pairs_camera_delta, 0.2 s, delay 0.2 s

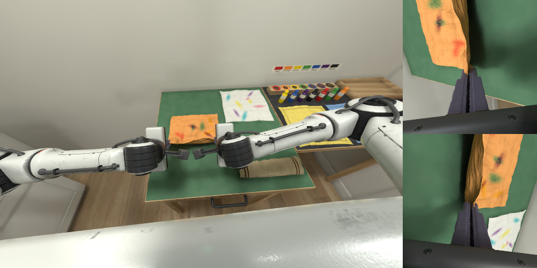R 66 25 555, -5 -5 100, -6 -100 -6, 2. L -139 38 546, -4 -5 100, 6 100 5, 2. Base. Head -6 54. Camera 1323, 0 -58 -81

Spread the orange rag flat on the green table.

R: position x=+4 y=+51 z=-7 rotation rx=+3.6 ry=+0.0 rz=+0.0 grip=+2 | L: position x=+3 y=+51 z=-8 rotation rx=+3.9 ry=-0.3 rz=+0.3 grip=+2 | base forward=+0 left=+0 turn_left=+0.0 | head pan=-0.1 tilt=+0.0
